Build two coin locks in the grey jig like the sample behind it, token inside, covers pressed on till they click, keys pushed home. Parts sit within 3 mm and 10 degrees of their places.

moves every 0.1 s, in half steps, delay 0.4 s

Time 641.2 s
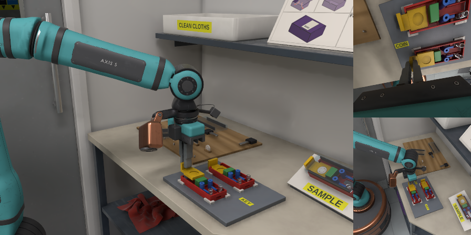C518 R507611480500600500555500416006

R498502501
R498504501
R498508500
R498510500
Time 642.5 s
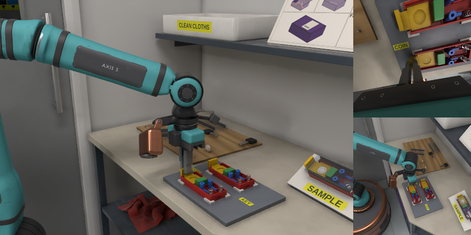C518 R507614480500600500555500416006

R496490499
R496482499
R498470501500498498500
R499466504500496498500
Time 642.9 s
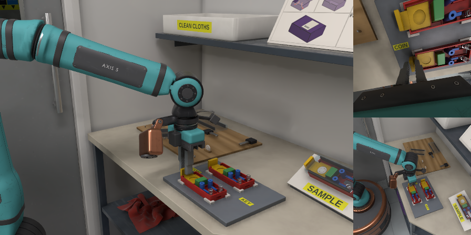C518 R507615480500600500555500416015

R501472513503482495500
R503484523504468493516
R505494538505446487500
R506496549504430483500
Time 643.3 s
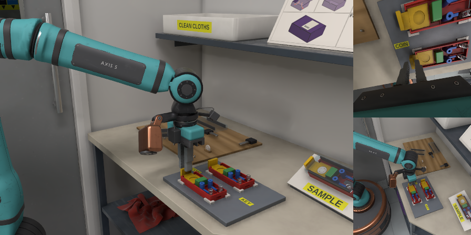C518 R507611480500600500556500417015

R507496557505420479500
R508494560504416476500
R509492562500414473500
R509492562497414470500
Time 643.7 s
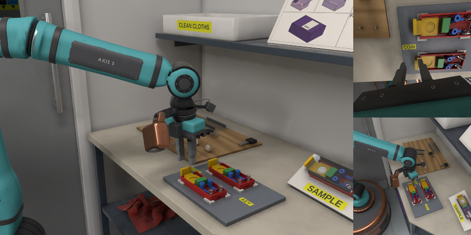C518 R508609486507600504577497437031

R507492562495416470500
R508494560493416469500
R510494560492416467500
R509496562488418466500
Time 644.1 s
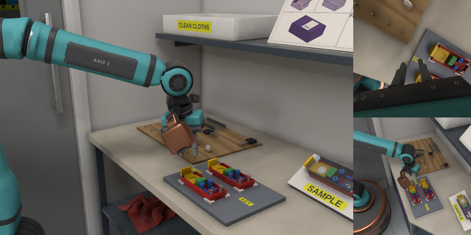C518 R510608498518598511598484485031

R509496562486420464500
R507494562484420463500
R508494560481420460500
R508494560479422460500
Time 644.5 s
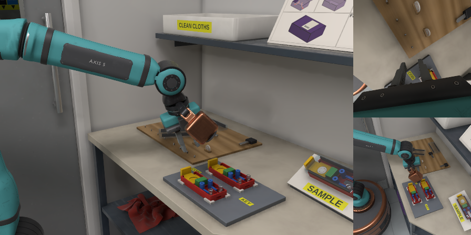C518 R512607509529594518586466537031

R509496562478424457500
R509498562476426457500
R509500562472426456500
R510502560470428454500
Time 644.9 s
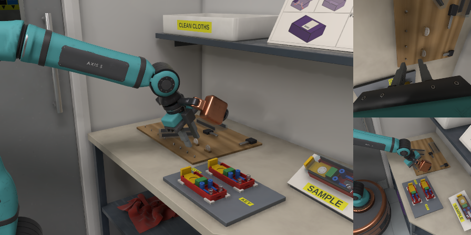C518 R514607520540588524547457577031

R510504560468430453500
R508508560468434453500
R507510553469444457500
R505512545474454465500
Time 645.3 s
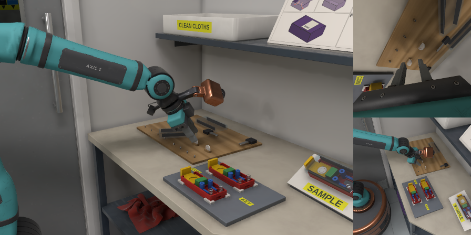C518 R516607531550581530495468594031

R503512528483468475500
R500508516491482487500
hold
R500500502499498498500
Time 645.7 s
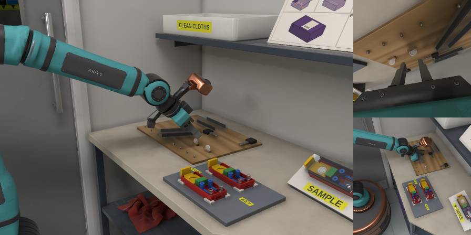C518 R518609541559573535455493589031

hold
hold
hold
R497500497
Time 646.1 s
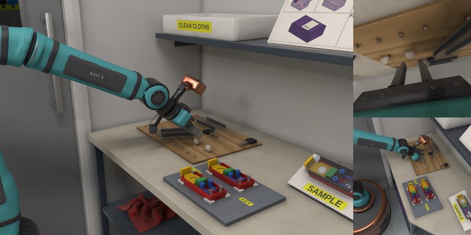C518 R518610543560571537448500585031

R497506497
R497514497
R498520500
R498520500500498500500
R498518500
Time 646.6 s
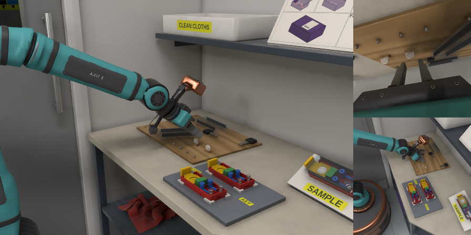C518 R518611543560571537448500585031

R498510500
R498506500
hold
hold
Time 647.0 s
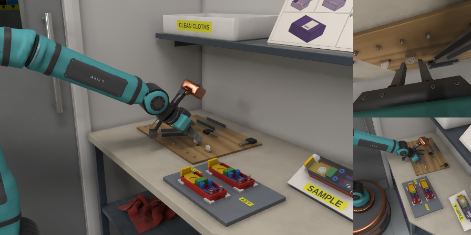C518 R518615543560571537447500585031

hold
R498496500500500500490
hold
hold
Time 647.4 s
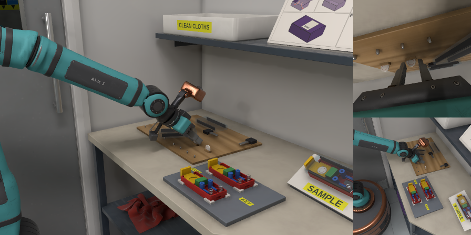C518 R518616543560571537447500585031

R499498498500500500497
hold
R499498498500500500496
R500498500500500500509
hold
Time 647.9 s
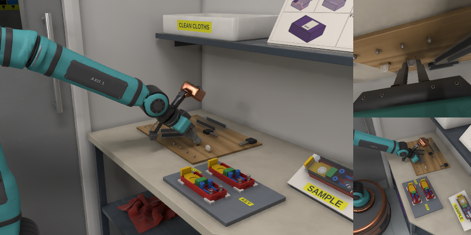C518 R518616543560571537447500585022

hold
hold
hold
hold
R498490500
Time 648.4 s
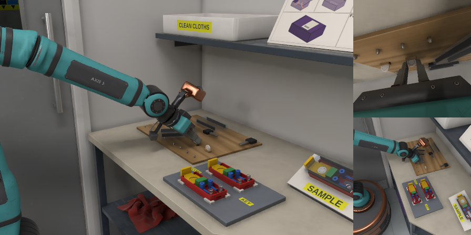C518 R518616543560571537447500585022

R498478500
R499460498
R499448496501502502500
R502454482504510509500
R507470465509520521500
R516486434514538536500
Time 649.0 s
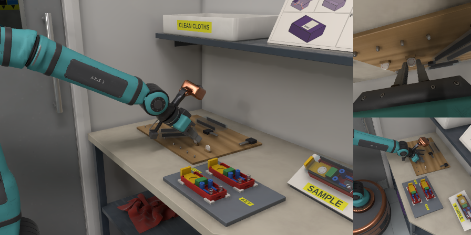C518 R518613543560571537447500585022

R523494407518554552500
R528496385518570562500
R531498374515580565500
R532498370509588564500
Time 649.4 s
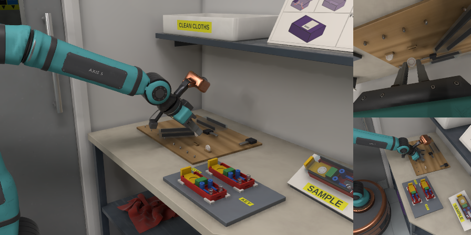C518 R519607537555576535458490590022

R533500368503592563500
R533498368496594559500
R532498370491592553500
R528500385487584544500
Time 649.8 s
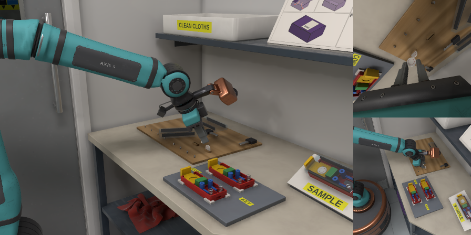C518 R525607516535591522511472595022

R523502405485570535500
R516504436488548524500
R507502463492528515500
R502500484
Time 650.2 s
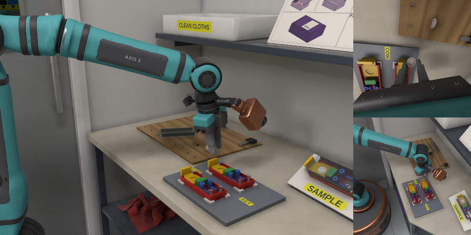C518 R531607493511599507568487573022

R499498496498504501500
hold
hold
hold
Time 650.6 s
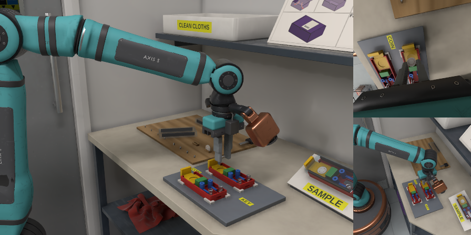C518 R533608484500600501583500556022

hold
R498502501
R498506501
R498510501
R498510500
R498510500
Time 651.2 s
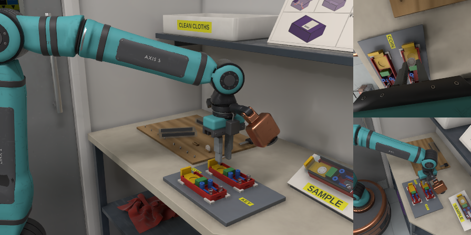C518 R533608484500600500583500555022

R498510500
R498510501
R498510501
R498508501
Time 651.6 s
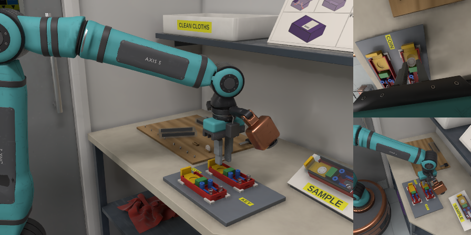C518 R533610484500600500583500555022

R498510500
R496510499
R496510499
R496506501
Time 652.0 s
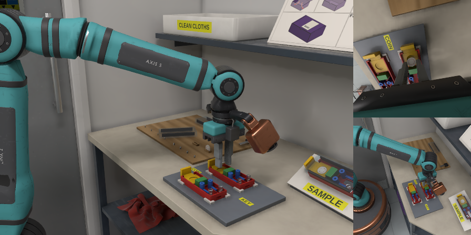C518 R533612484500600500583500555022

R498504501
R500502500
R500502498
R498502500
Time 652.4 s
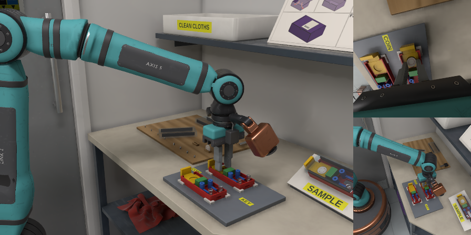C518 R533615484500600500583500555022

R496502501
hold
R498500501
hold
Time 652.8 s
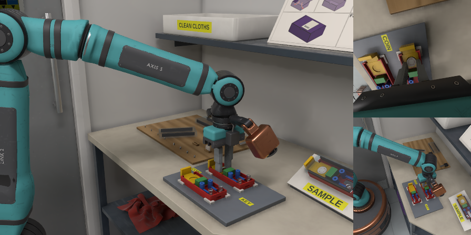C518 R533615484500600500583500555022

hold
R498498501500500500510
R498498501500500500503
R498496501
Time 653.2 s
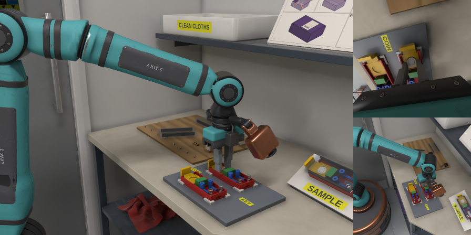C518 R533616484500600500583500555022

R498494500
R498490500
R498486500
R498480501500500500495
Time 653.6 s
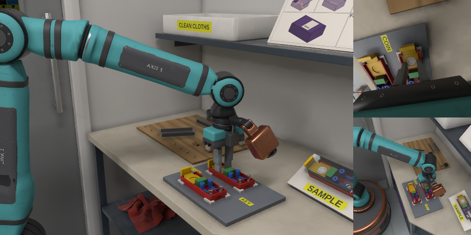C518 R533616484500600500583500555025

R498476501
R498476501
R498478500
R498478501500498498500
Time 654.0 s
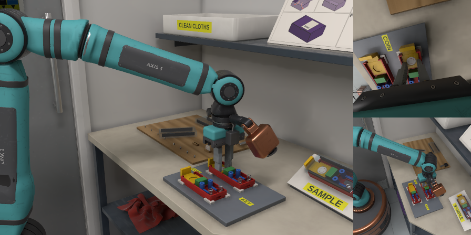C518 R533614484500600500583500555020

R496478507501496496500
R493480527504484493512
R489486555508468485500
R485492587510448476500
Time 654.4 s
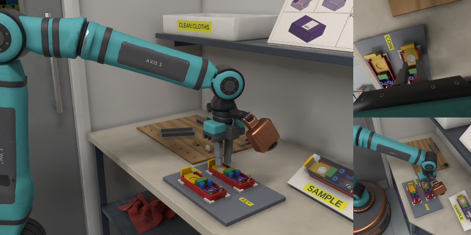C518 R533610484500600500583500556020

R480492616511432464500
R477492636509420457500
R477492645506414450500
R478494633503414447500
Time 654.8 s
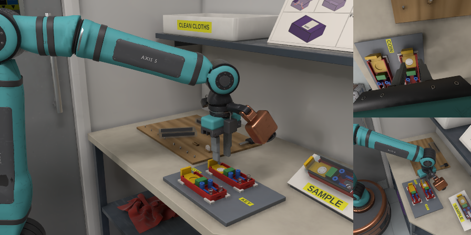C518 R532608493507600505572491569032

R481498611498416442500
R485500579492420440500
R491504545489424437500
R495508519486432441500
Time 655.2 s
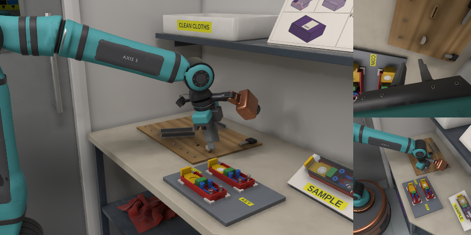C518 R529607517530594517523475594032

R497512505485442445500
R498514500486458457500
R499512498491474471500
R499508498496486484500
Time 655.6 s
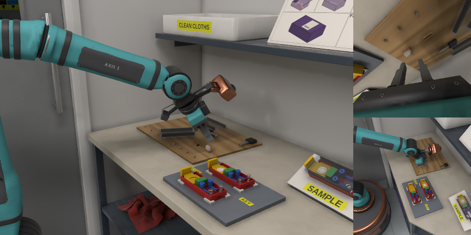C518 R527608528551580531468484594032

hold
R498498500
hold
hold
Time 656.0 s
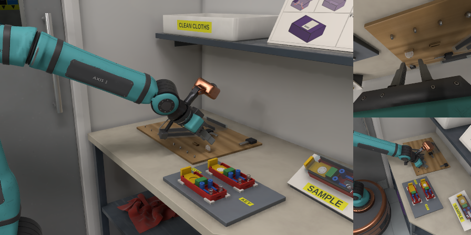C518 R527611528560571537448500585032

hold
R500502500
R500506498
R500514498
R500518500
R500520500
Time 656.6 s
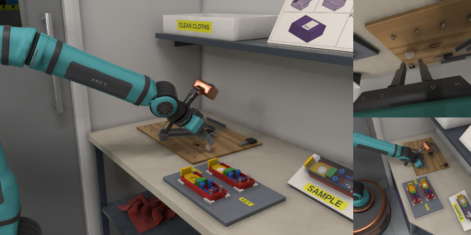C518 R527611528560570538447500585032

R498518500
R498514500
hold
R498502500
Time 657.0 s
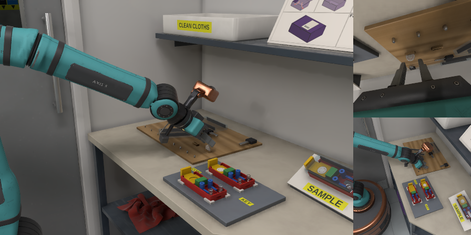C518 R527613528560570538447500585032

hold
R498498500500500500489
hold
hold
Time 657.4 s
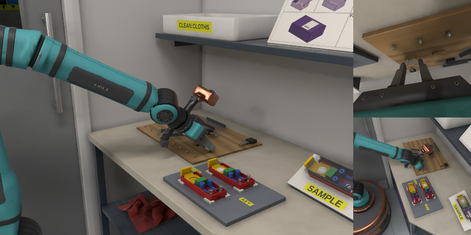C518 R528616528560570538447500585032

hold
hold
hold
R499490498
